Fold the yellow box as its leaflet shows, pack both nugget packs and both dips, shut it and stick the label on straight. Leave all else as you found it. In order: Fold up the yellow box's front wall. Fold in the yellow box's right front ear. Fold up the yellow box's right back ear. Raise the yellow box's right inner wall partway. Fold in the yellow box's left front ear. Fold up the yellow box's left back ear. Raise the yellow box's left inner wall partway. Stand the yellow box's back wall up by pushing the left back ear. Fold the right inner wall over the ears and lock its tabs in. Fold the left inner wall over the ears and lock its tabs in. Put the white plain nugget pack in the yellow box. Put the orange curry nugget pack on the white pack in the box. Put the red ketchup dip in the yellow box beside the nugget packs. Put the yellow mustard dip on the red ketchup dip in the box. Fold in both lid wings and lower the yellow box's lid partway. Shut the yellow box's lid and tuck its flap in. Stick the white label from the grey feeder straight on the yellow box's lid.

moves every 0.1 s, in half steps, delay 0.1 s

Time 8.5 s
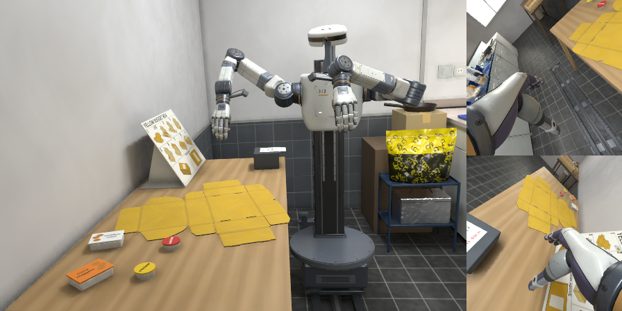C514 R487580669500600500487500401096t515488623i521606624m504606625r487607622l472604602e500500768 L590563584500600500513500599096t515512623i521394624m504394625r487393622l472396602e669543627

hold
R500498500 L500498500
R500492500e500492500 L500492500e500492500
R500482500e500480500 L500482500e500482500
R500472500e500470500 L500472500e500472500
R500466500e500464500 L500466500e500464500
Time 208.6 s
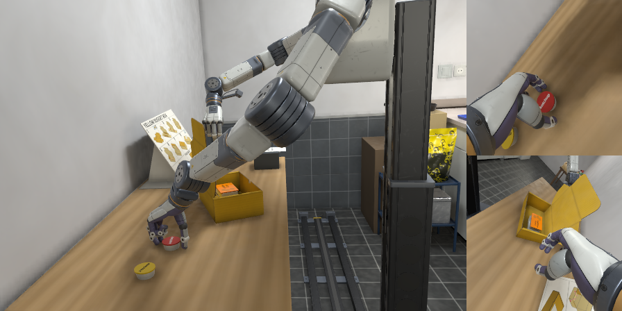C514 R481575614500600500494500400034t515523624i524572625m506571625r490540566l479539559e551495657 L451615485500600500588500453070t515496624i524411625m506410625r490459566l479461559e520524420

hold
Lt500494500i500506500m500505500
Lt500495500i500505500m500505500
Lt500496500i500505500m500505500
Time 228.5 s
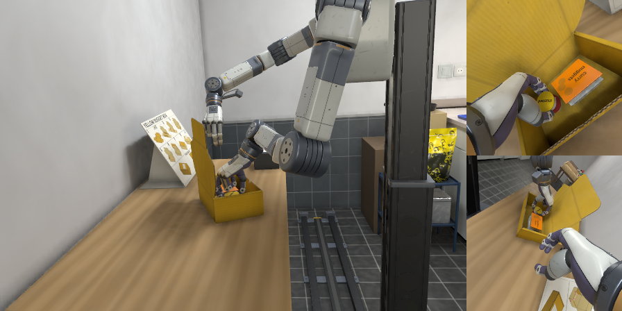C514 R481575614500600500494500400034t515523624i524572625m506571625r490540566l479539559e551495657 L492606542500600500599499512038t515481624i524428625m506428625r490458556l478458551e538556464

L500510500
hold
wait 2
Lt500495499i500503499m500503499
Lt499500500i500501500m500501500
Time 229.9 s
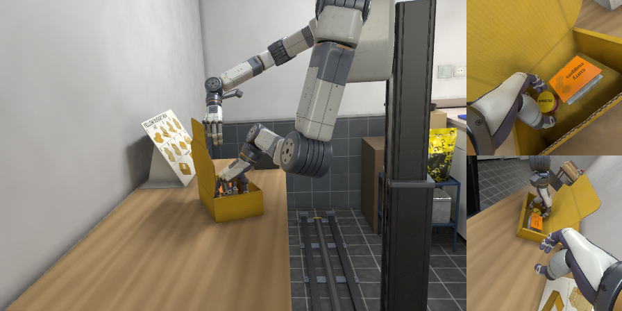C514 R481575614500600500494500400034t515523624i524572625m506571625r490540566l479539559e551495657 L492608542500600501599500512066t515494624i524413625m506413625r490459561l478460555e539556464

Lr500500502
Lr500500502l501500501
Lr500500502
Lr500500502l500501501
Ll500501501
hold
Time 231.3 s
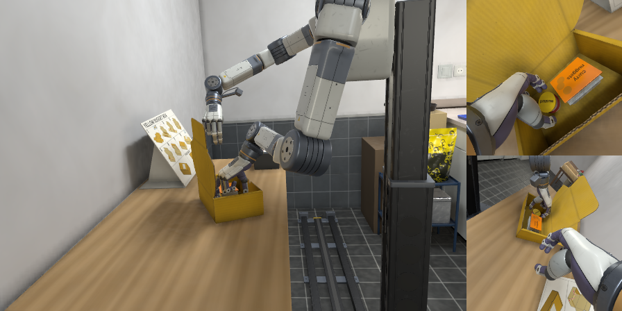C514 R481572614500600500494500400034t515523624i524572625m506571625r490540566l479539559e551494657 L492606542500600500599500512066t515494624i524413625m506413625r490459566l479461560e539555464

R502448500e502452502 L500448500e500456500
R502450500e502454502 L500450500e500458500
R500458500e500458500 L500456500e500458500
R500474500e496466496 L500472500e500458502
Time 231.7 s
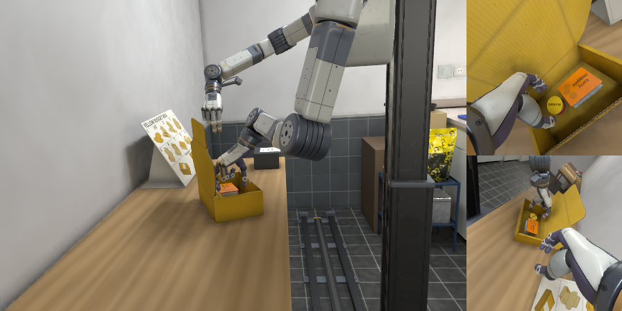C514 R481562614500600500494500400034t515523624i524572625m506571625r490540566l479539559e551484658 L492595542500600501599500512066t515494624i524413625m506413625r490459566l479461560e538545464

hold
R500498498
hold
hold
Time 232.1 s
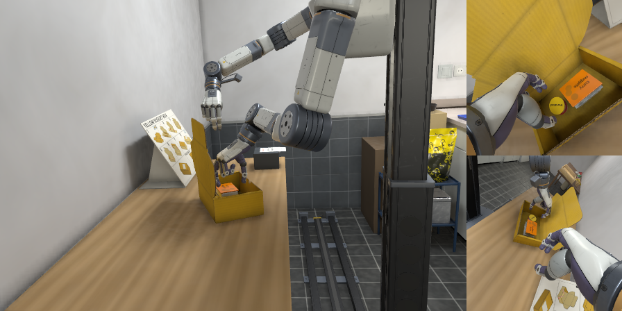C514 R481560614500600500494500400034t515523624i524572625m506571625r490540566l479539559e551480657 L492593542500600501599500512066t515494624i524413625m506413625r490459566l479461560e538540464

hold
R497504494499494506500t500497500i500502500m500503500 L501492492495514507500t500501500i500499500m500499500
R496508484495488513500t500485500i500514500m500514500 L504486483489528511500
R494510478495486515500t500483500i500516500m500516500 L504484480487534513500
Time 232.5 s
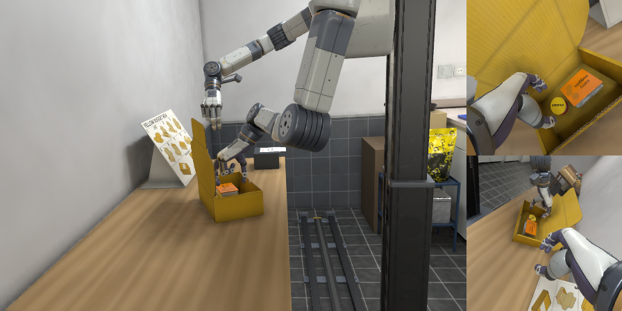C514 R481560613498600499497499400037t515521624i524573626m506573625r490540566l479539559e551480657 L492592541498600498600503506067t515494624i524412625m506412625r490459566l479461560e538540463

R494510478495486515500 L504486480487534513500
R494512480496486517500 L504486480487534513500
R494510482494486517500 L506486479487534511500
R494510482494486517500 L506484479487534511500
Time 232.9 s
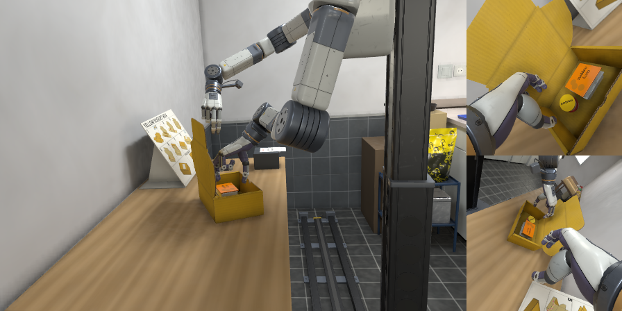C514 R479562608487599495507496400067t515506624i524588626m506588625r490540566l479539559e551483657 L493589536487599491597511480068t515495624i524412625m506412625r490459566l479461560e535537454

R494512480495486515500 L504484480487534513500e476478460
R494512480495486515500 L504484480487534513500
R494512480495486515500 L504486480487534511500
R494512482496486517500 L504486478487534511500
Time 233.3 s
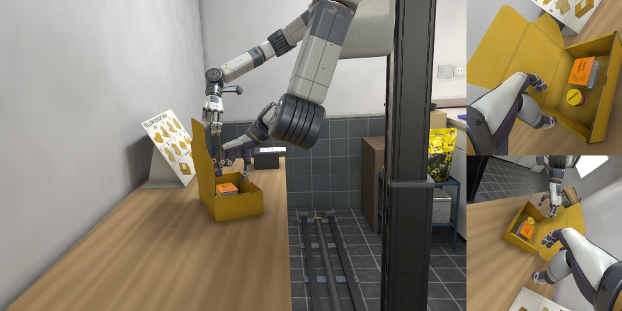C514 R478564604477597489518493402068t515505624i524588626m506588625r490540566l479539559e551486656 L493585532475596486588517456068t515495624i524412625m506412625r490459566l479461560e531533446

R494512482496486517500 L504486480487534513500
R492510483496486517500 L504486478487534513500
R492510481495484515500 L504486478487534513500
R492512481495486515500 L504486478487534511500e480466462
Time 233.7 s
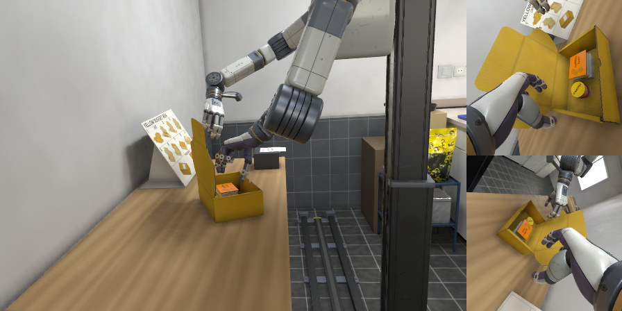C514 R476567600467593483529493405068t515505624i524588626m506588625r490540566l479539559e551489654 L494582527462591484573519434068t515495624i524412625m506412625r490459566l479461560e528528437

R492512481494486517500 L504486478487534511500e480462462
R492512483494486517500 L502486478487532511500e484464463
R492510483496486517500 L502486478487534513500e486464463
R490510483495486515500 L502486478487534513500e486462461
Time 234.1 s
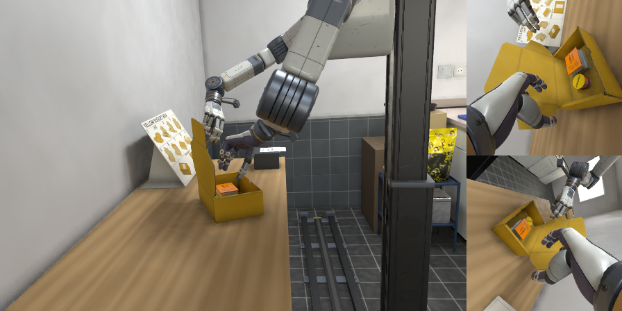C514 R474569596459588475540493408068t515505624i524588626m506588625r490540566l479539559e550493652 L494579523451586486553517417068t515495624i524412625m506412625r490459566l479461560e525521429

R488510483495486515500 L502486476487534513500
R488510483495486515500 L500486476487534511500
R488510485496486517500 L498488476487534511500
R486508485496486517500 L496488476489534511500
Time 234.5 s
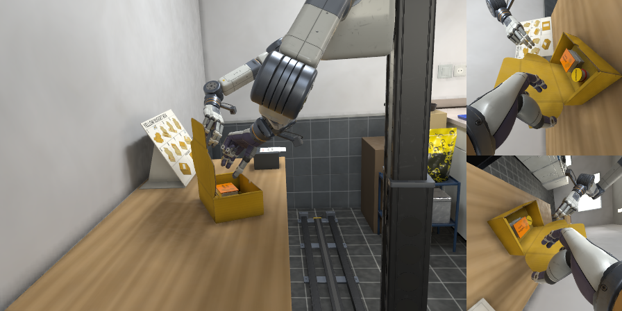C514 R471571592453582468549495413068t515505624i524588626m506588625r490540566l479539559e549496650 L494576518441580492530513405068t515495624i524412625m506412625r490459566l479461560e523513422

R484508485495486515500 L494488477487534513500
R483508486495486515500 L490490477487534513500
R481506488495488515500 L486492479487532511500
R479504490497490512500 L480494482489528509500
